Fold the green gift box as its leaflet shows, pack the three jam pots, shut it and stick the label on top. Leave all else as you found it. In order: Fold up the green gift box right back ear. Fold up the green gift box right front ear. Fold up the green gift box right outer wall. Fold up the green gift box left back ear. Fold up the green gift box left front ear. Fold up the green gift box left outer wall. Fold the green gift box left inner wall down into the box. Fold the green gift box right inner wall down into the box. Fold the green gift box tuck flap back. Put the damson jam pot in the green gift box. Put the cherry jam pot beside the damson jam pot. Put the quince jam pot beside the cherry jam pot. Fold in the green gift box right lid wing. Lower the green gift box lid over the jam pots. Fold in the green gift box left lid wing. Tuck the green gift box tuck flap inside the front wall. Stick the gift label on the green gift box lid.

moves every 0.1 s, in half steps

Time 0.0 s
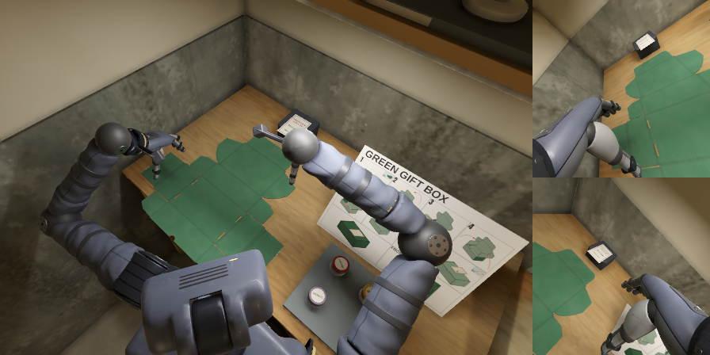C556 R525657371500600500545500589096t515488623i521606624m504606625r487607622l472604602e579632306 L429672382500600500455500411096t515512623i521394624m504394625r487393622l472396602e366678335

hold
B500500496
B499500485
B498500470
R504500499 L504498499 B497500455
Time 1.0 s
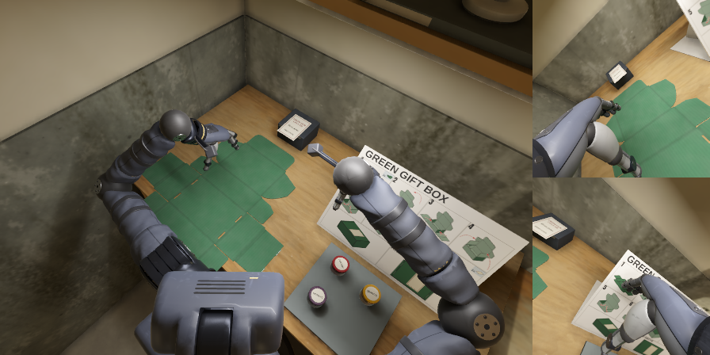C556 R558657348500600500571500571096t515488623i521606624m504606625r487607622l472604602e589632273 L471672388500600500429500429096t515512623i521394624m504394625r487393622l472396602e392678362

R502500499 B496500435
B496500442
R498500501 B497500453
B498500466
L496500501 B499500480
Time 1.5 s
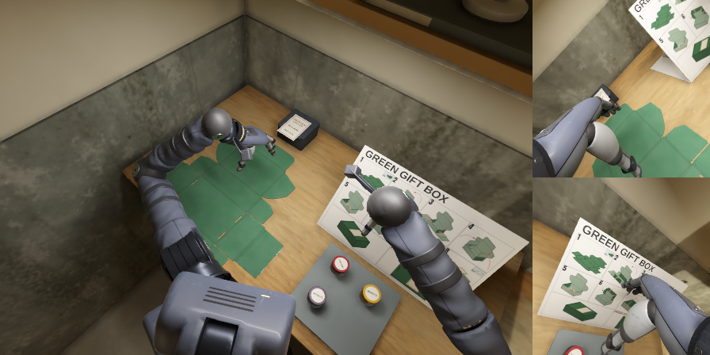C556 R574657330500600500582500557096t515488623i521606624m504606625r487607622l472604602e590632248 L495672386500600500418500443096t515512623i521394624m504394625r487393622l472396602e415677375

B497500493
R497498503 L496500501 B490500500
B478500502
B465500501
B454500499
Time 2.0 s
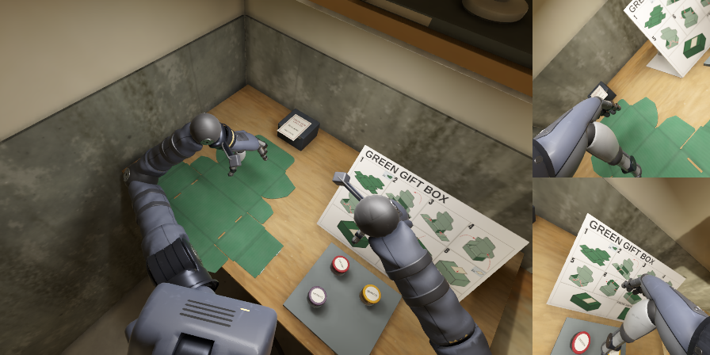C556 R564657324500600500583500556096t515488623i521606624m504606625r487607622l472604602e582632243 L486672380500600500418500443096t515512623i521394624m504394625r487393622l472396602e409678371

B446500499
B440500499
B438500499
B440500499
B444500499
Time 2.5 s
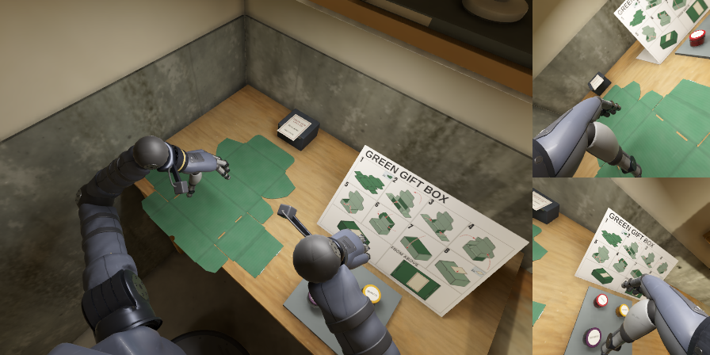C556 R537656305500600500583500556096t515488623i521606624m504606625r487607622l472604602e556631224 L458672361500600500417500444096t515512623i521394624m504394625r487393622l472396602e383678353

B451500499
B461500499
B472500500
R505504503 B485500500
B496500503
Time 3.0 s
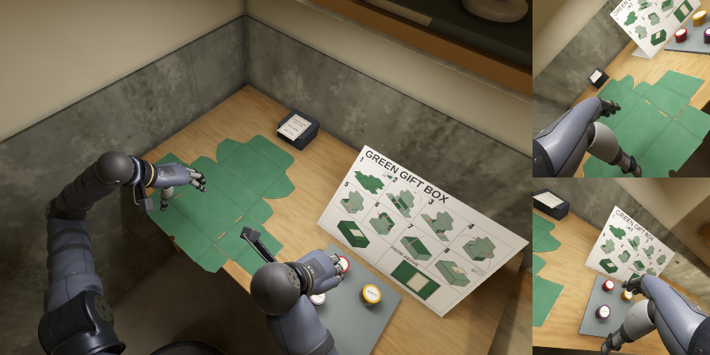C556 R523656295500600500583500556096t515488623i521606624m504606625r487607622l472604602e540631213 L445672352500600500417500444096t515512623i521394624m504394625r487393622l472396602e367678342

B501500513
B501500528
R496498501 L496500501 B500500542
R492496500 L492498500 B500500553
B500500562
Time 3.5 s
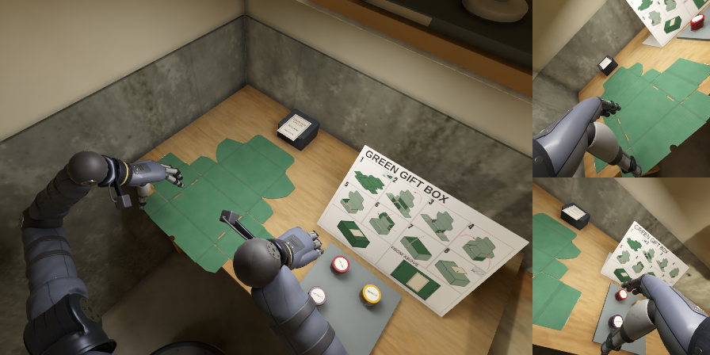C556 R512657309500600500574500567096t515488623i521606624m504606625r487607622l472604602e539631227 L426672354500600500426500433096t515512623i521394624m504394625r487393622l472396602e353678335

R501502502 L500500500 B500500568
B500500572
B500500573
R498498499 B500500572
L499500498 B500500567
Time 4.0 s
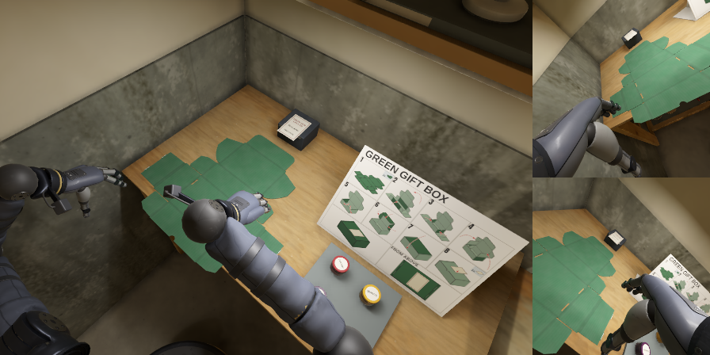C556 R483657329500600500553500585096t515488623i521606624m504606625r487607622l472604602e532632257 L389672349500600500447500415096t515512623i521394624m504394625r487393622l472396602e324679311

B500500560
B500500551
L502498499 B500500540
R504500499 B500500526
B500500512
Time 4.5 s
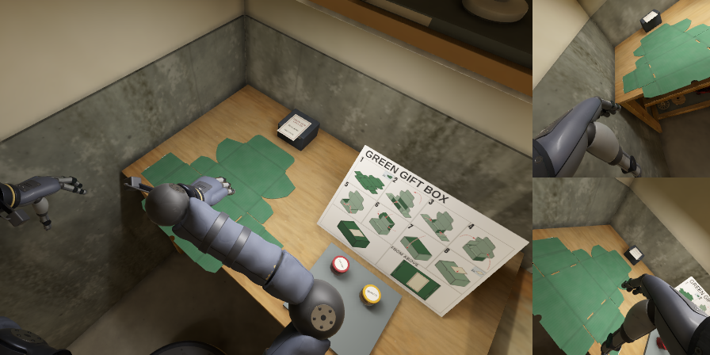C556 R465657337500600500539500592096t515488623i521606624m504606625r487607622l472604602e523631275 L368672341500600500461500408096t515512623i521394624m504394625r487393622l472396602e309679291

R506500498 L504500501
hold
hold
L500500500
hold
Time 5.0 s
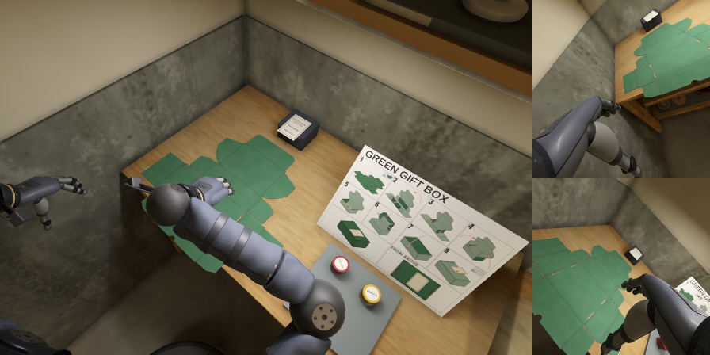C556 R465657337500600500539500592096t515488623i521606624m504606625r487607622l472604602e523632275 L369672341500600500461500408096t515512623i521394624m504394625r487393622l472396602e308678291

hold
hold
R500496500 L500496500
R500488500e500488500 L500488500e500488500
R500478500e500478500 L500478500e500478500
R501468498e500468500 L501468498e500470500
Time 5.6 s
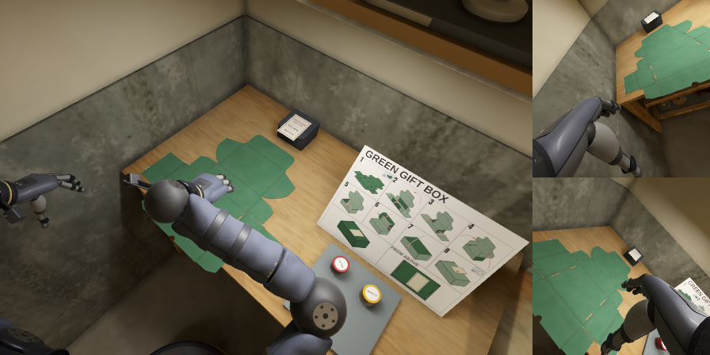C556 R465653337500600500539500592096t515488623i521606624m504606625r487607622l472604602e523629275 L369668342500600500461500408096t515512623i521394624m504394625r487393622l472396602e308675291

R501460498e500462500 L501460498e500462500
R500452500e498456501 L500452500e498452501
R500452500e498454499 L500450500e498450501
R500456500e499458498 L500456500e500456500
R500460500e500460500 L500460500e500460500
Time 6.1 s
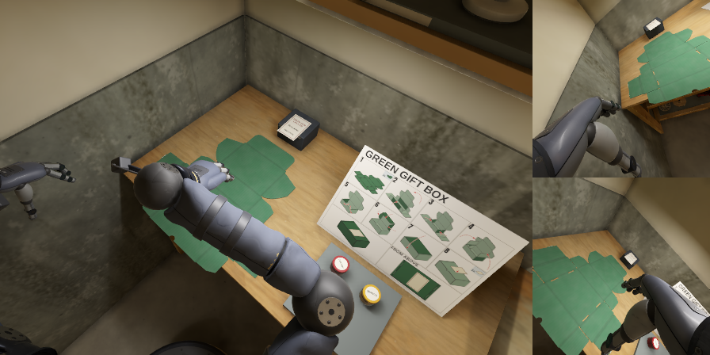C556 R465641337500600500539500592096t515488623i521606624m504606625r487607622l472604602e523617275 L369656341500600500461500408096t515512623i521394624m504394625r487393622l472396602e308663291

R500460500e500460500 L500460500e500462500
R500462500e500462500 L500462500e500464500
R502464499e500464500 L500464500e500464500
R502464499e500464500 L502466499e500464500
R500464500e500464500 L502464499e500464500
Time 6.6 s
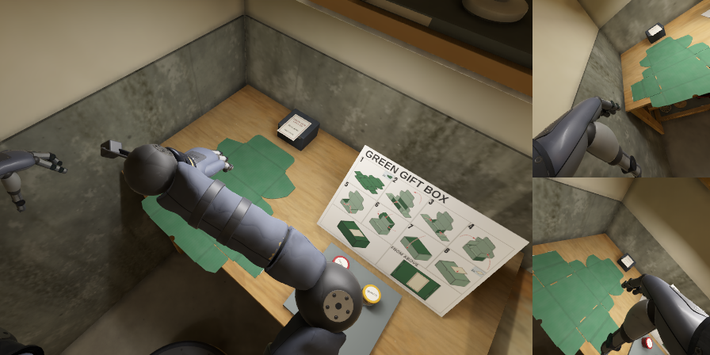C556 R465630337500600500539500592096t515488623i521606624m504606625r487607622l472604602e523607275 L369646342500600500461500408096t515512623i521394624m504394625r487393622l472396602e308653291

R500464500e500464500 L500464500e500464500
R499464498e500464500 L499464498e500464500
R499464498e500464500 L499464498e500464500
R500464500e500464500 L500464500e500464500
R502464499e501464502 L500464500e500464500
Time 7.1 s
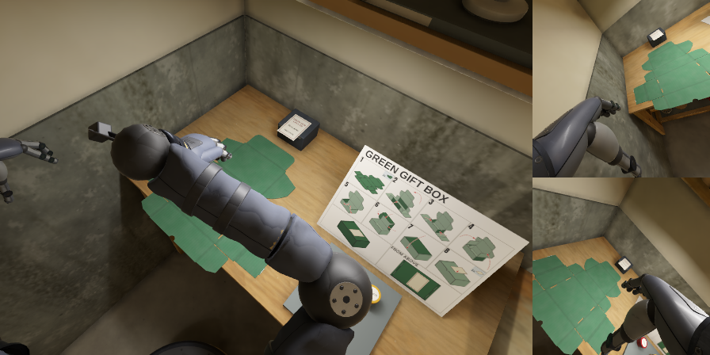C556 R465620337500600500539500592096t515488623i521606624m504606625r487607622l472604602e523597275 L369635341500600500461500408096t515512623i521394624m504394625r487393622l472396602e308643291

R502460499e500460500 L500460500e500460500
R500462500e500462500 L500462500e500462500
R500464500e500464500 L502464499e500464500
R500462500e500464500 L502462499e500464500
R500462500e500462500 L500462500e500462500
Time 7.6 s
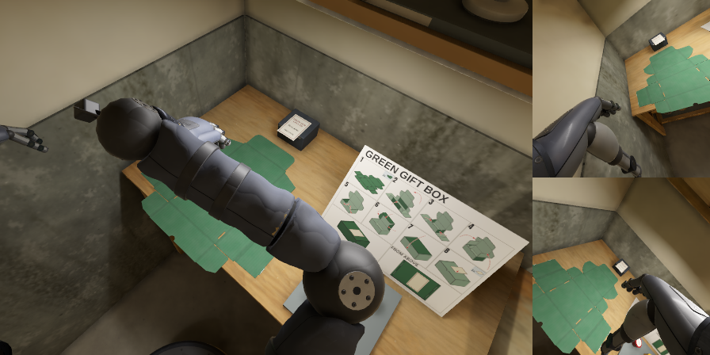C556 R465610337500600500539500592096t515488623i521606624m504606625r487607622l472604602e523586275 L369625342500600500461500408096t515512623i521394624m504394625r487393622l472396602e308632291

R500462500e500462500 L500462500e500464500
R499462498e500462500 L500462500e500464500
R499466498e502464501 L499466498e502468499
R500474500e504468501 L499474498e504478499
R502486499e502480501 L500486500
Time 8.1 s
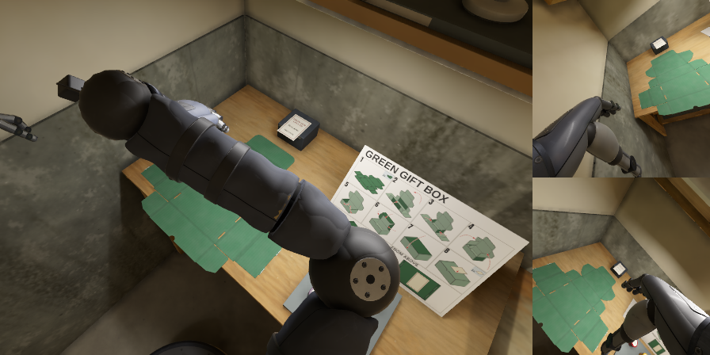C556 R465601337500600500539500592096t515488623i521606624m504606625r487607622l472604602e523576275 L369616341500600500461500408096t515512623i521394624m504394625r487393622l472396602e308623291

hold
hold
hold
hold
hold
R500498500 L502500499
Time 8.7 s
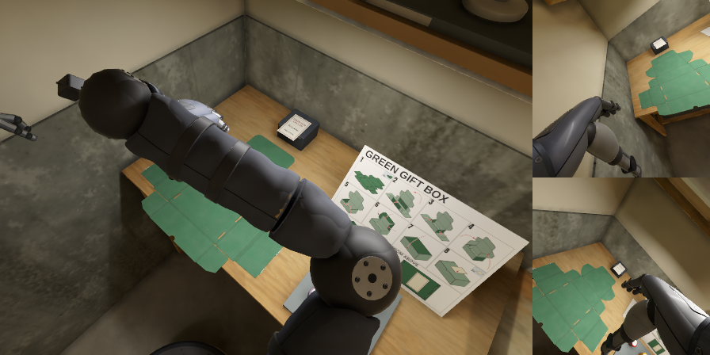C556 R465601336500600500539500592096t515488623i521606624m504606625r487607622l472604602e523576275 L369616341500600500461500408096t515512623i521394624m504394625r487393622l472396602e308623291

L501508504
L499522511500502500500
L501540516498506499500e511540501
L504554522498506499500e518556503
L507568523498508499500e523568499
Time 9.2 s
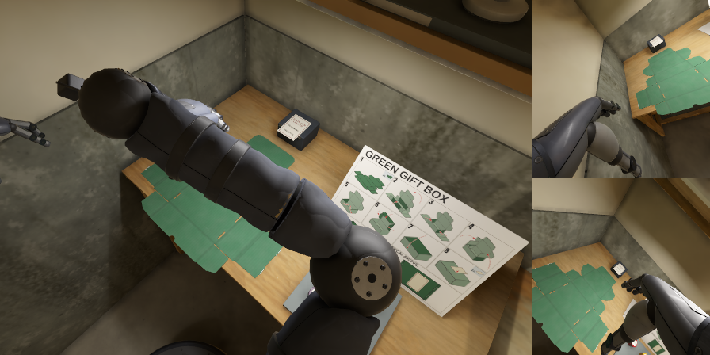C556 R465601337500600500539500592096t515488623i521606624m504606625r487607622l472604602e523576275 L369626346501600499457499410096t515512623i521394624m504394625r487393622l472396602e311631291

L513582523498510499500e530578497
L522594523496512499500e540588494
L531602518496514499500e550592491
L543610512498516499500e558594484
L556612506498520501500e565594480
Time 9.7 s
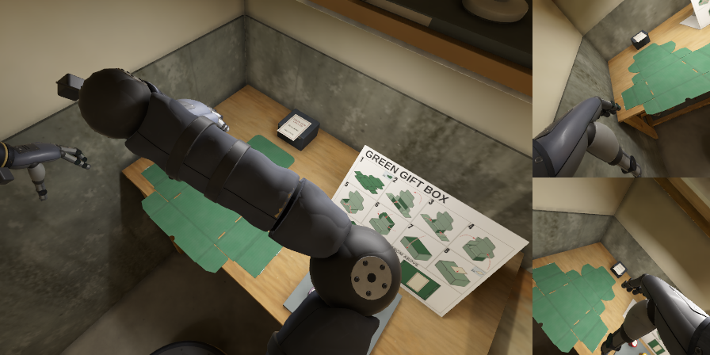C556 R465601337500600500539500592096t515488623i521606624m504606625r487607622l472604602e523576275 L378654350501600494445496416096t515512623i521394624m504394625r487393622l472396602e323655288

L565608499501522502500e575588477
L575602492500522500500e580584474
L583594483500522500500e583576471
L587582478502522501500e584566468
L589568475504522501500e582556467
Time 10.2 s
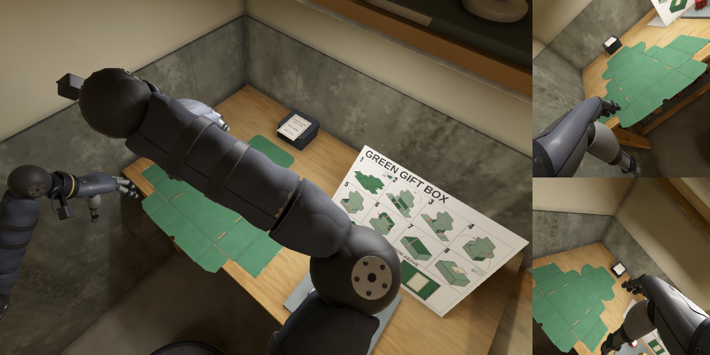C556 R465601337500600500539500592096t515488623i521606624m504606625r487607622l472604602e523576275 L400681347499600495429496430096t515512623i521394624m504394625r487393622l472396602e345676281

L584554474506520498500e578546468
L578542474506520498500e570536470
L568532477504516499500e561526473
L555522481504512499500e550518479
L542514485504510499500e535512483
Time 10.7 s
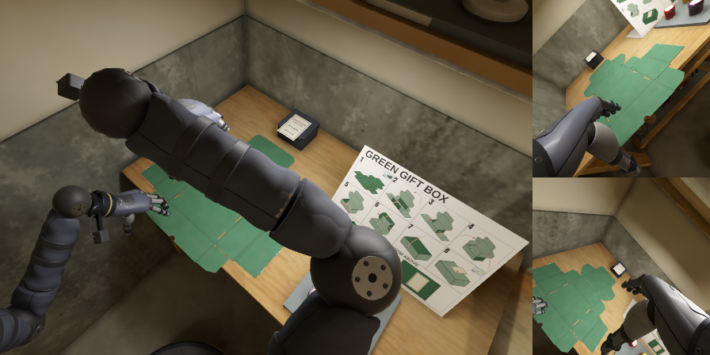C556 R465601337500600500539500592096t515488623i521606624m504606625r487607622l472604602e523576275 L418690341500600499419499442096t515512623i521394624m504394625r487393622l472396602e363685274

L524508491502506499500e520508490
L509502495e509504495
L502500499
hold
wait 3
R494504500499500504500
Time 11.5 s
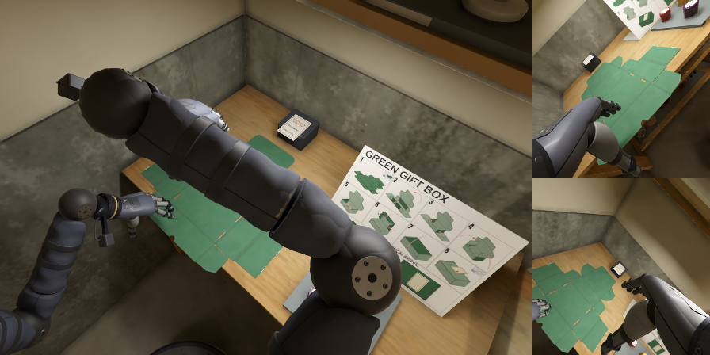C556 R465601337500600500539500592096t515488623i521606624m504606625r487607622l472604602e523576275 L421691340500600499418500443096t515512623i521394624m504394625r487393622l472396602e366686273

R485508500497502511500
R479512500497504518500
R470516499495504525500e503512503
R464520498493506531500e503512503
R455520497490508536500e502522508
